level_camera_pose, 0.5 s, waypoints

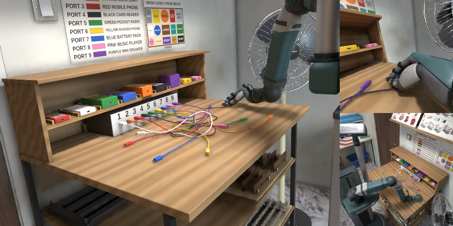R 242 321 1351, -77 52 37, 26 -27 93, 3, tips 16 33 124, 23 49 124, 7 55 126. Base. Camera 1117, -2 25 97, 100 8 0
R560580588423552537526473593003t500500500i500500500m500500500 B500500500

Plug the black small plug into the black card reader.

R560576588423553537526474593000t501516495i498493497m498486493
